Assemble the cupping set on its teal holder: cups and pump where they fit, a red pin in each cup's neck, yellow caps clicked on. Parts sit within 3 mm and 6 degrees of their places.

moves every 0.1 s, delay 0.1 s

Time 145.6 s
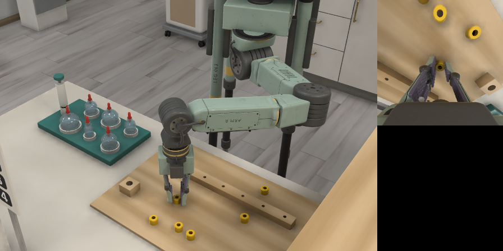C535 R493711472500600500400500494020e577661502

hold
hold
hold
hold
R499491501
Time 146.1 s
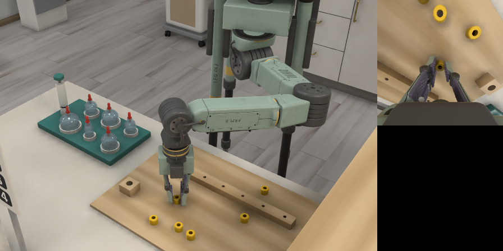C535 R493711472500600500400500494019e577661502

R497482503
R489474511
R480472521
R470474531
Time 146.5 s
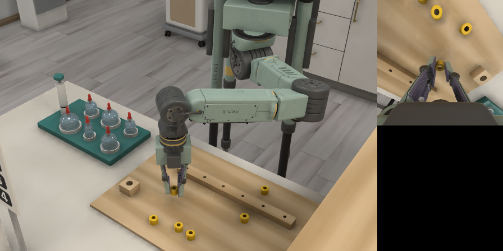C535 R490703474500600500400500494019e576658502

R465478537
R462482540
R460484541
R461486540
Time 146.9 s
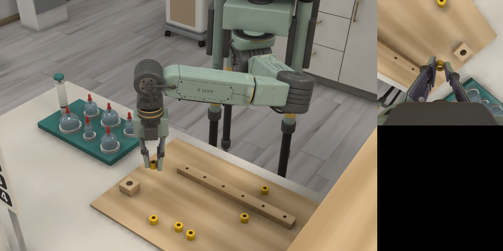C535 R476695490501600500400500494019e565651501

R460485541
R460485542
R460486542
R461488540
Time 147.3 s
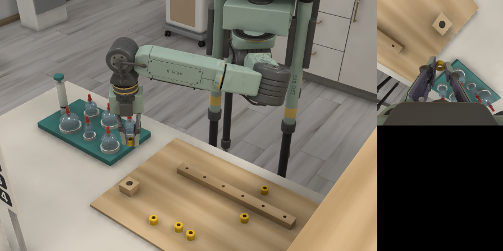C535 R459689507501600500400501494019e550646502

R463490538
R468494533
R477500525
R487506513
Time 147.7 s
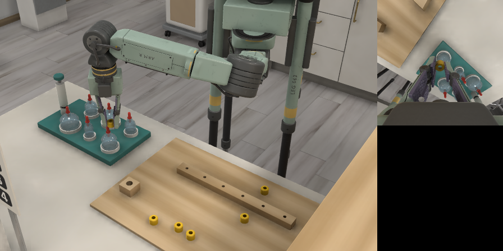C535 R447685520501600500400501494019e533642505

R494508506
R498506501
hold
hold
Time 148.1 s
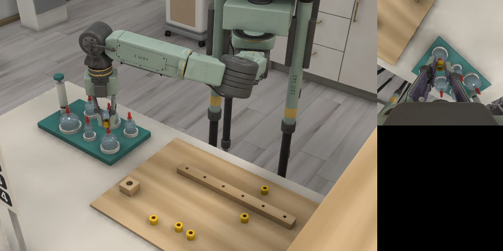C535 R443688524500600500400500494019e530643506

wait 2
R500505500
R500509501
R501512501
R501512500
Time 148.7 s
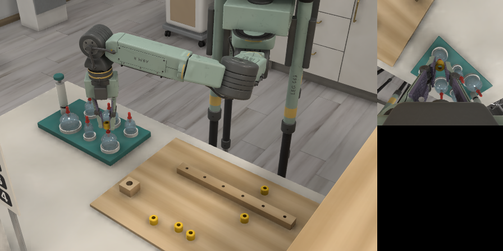C535 R443689524500600500400500494019e530644505

R500512500
R500510500
hold
hold
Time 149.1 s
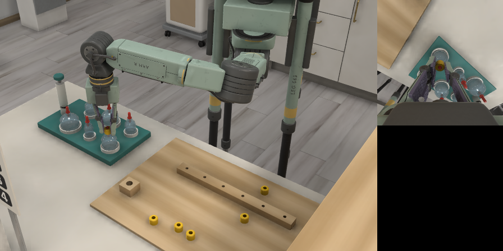C535 R443694524500600500400500494019e530646505

R500500500
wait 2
R500504500
R500508500
R500509500
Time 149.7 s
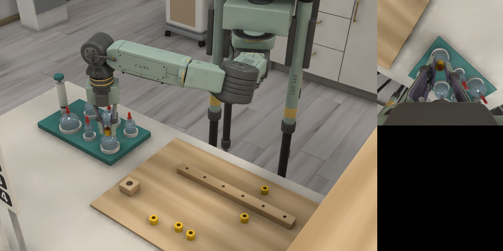C535 R443695524500600500400500494019e530646504

R500508500
R500508500
hold
R500505500
R500502500
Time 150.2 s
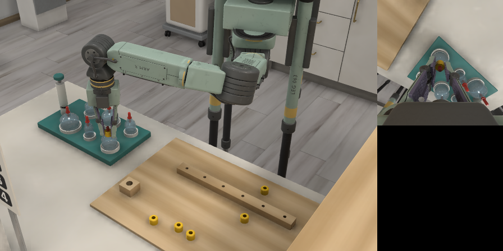C535 R443696524500600500400500494019e530647504

R500498500
R500495500
R500494500
R500496500
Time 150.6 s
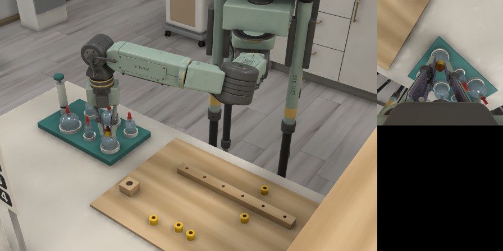C535 R443695524500600500400500494019e530647504

hold
hold
hold
R500502500
R500504500500500500516
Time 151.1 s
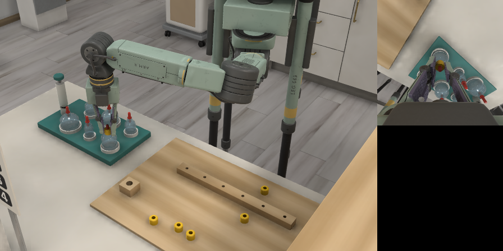C535 R443694524500600500400500494019e530646504

R500504500
hold
hold
hold
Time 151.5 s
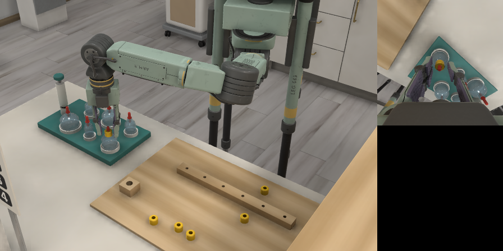C535 R443696524500600500400500494035e530647504

hold
R500492500
R501482498
R504474491
R510474481
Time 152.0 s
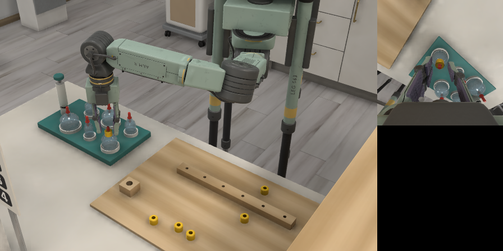C535 R443692524500600500400500494035e530645505

R517484467
R523497456
R526508450
R527512449
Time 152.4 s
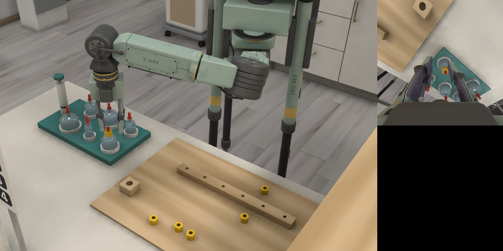C535 R448685514500600500400500494035e537644504

R526513449
R526513450
R526513450
R526512450
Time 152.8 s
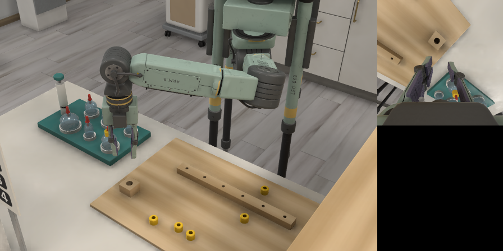C535 R460691491500600501400500494035e548648501

R525512451
R525513451
R525515452
R524516454
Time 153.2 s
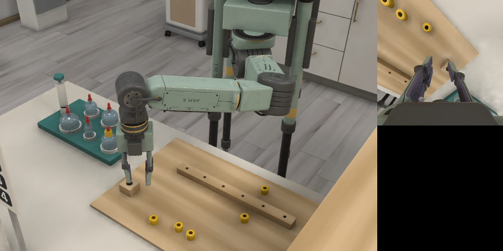C535 R469695473500600501400500494035e554653500

R520516463
R514515474
R507513486
R502511494
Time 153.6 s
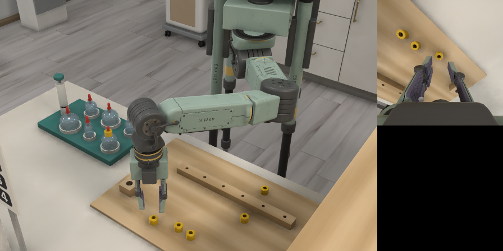C535 R479702455500600501400500494035e556657499

hold
R500502500
hold
hold
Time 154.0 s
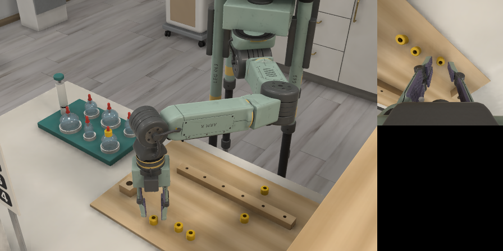C535 R479705454500600500400500494035e556658499

hold
R499504500
R499508499
R499512499
R500512500
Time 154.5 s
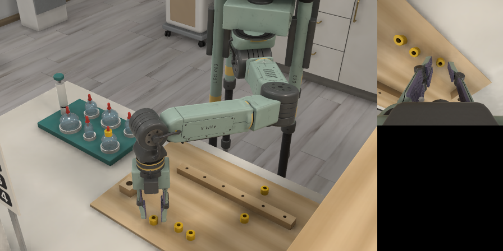C535 R479707454500600500400500494035e556659499

R500511500
R500508500
R500504500
hold
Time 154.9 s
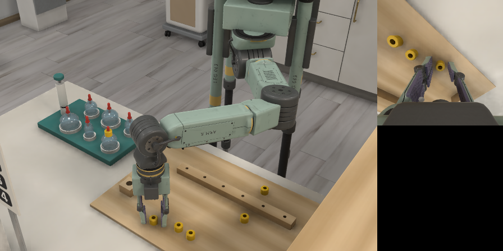C535 R479711454500600500400500494035e557661498

hold
R500500500500500500465
hold
hold
hold
